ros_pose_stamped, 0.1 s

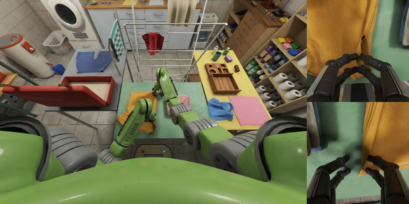R 586 -45 836, 0 6 -100, 0 100 6, 37, tips 19 -26 146, 18 26 146, -18 26 147, -18 -26 146. L 337 31 888, 8 -7 -99, -1 -100 7, 0, tips 19 9 144, 18 -6 143, -18 -6 143, -18 4 143. Base. Head 0 62. Camera 94 0 1606, 47 0 -88, 0 -100 0
right_pose: {position: {x: 0.5858, y: -0.0446, z: 0.8361}, orientation: {x: 0.002, y: 0.999, z: 0.032, w: 0.002}}
right_gripper: {position: 0.0367}
right_thumb: {thumb_x: 0.0189, thumb_y: -0.0263, thumb_z: 0.1464}
right_index: {index_x: 0.0184, index_y: 0.0264, index_z: 0.1464}
right_middle: {middle_x: -0.0184, middle_y: 0.0263, middle_z: 0.1465}
right_ring: {ring_x: -0.0184, ring_y: -0.0262, ring_z: 0.1463}
left_pose: {position: {x: 0.3372, y: 0.0310, z: 0.8878}, orientation: {x: 0.999, y: -0.003, z: 0.040, w: 0.033}}
left_gripper: {position: 0.0000}
left_thumb: {thumb_x: 0.0188, thumb_y: 0.0087, thumb_z: 0.1445}
left_index: {index_x: 0.0184, index_y: -0.0062, index_z: 0.1429}
left_middle: {middle_x: -0.0184, middle_y: -0.0056, middle_z: 0.1426}
left_ring: {ring_x: -0.0184, ring_y: 0.0041, ring_z: 0.1427}
base: {forward: 0.0000, left: 0.0000, turn_left: 0.000}
head: {pan: 0.001, tilt: 1.083}

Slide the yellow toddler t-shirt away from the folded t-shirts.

right_pose: {position: {x: 0.5845, y: -0.0446, z: 0.8306}, orientation: {x: 0.001, y: 0.999, z: 0.034, w: 0.000}}
right_gripper: {position: 0.0368}
right_thumb: {thumb_x: 0.0187, thumb_y: -0.0272, thumb_z: 0.1468}
right_index: {index_x: 0.0184, index_y: 0.0270, index_z: 0.1464}
right_middle: {middle_x: -0.0184, middle_y: 0.0268, middle_z: 0.1466}
right_ring: {ring_x: -0.0184, ring_y: -0.0270, ring_z: 0.1466}
left_pose: {position: {x: 0.3386, y: 0.0310, z: 0.8873}, orientation: {x: 0.999, y: -0.003, z: 0.039, w: 0.033}}
left_thumb: {thumb_x: 0.0188, thumb_y: -0.0122, thumb_z: 0.1325}
left_index: {index_x: 0.0184, index_y: 0.0206, index_z: 0.1268}
left_middle: {middle_x: -0.0184, middle_y: 0.0205, middle_z: 0.1265}
left_ring: {ring_x: -0.0184, ring_y: -0.0217, ring_z: 0.1266}
base: {forward: 0.0001, left: 0.0000, turn_left: 0.000}
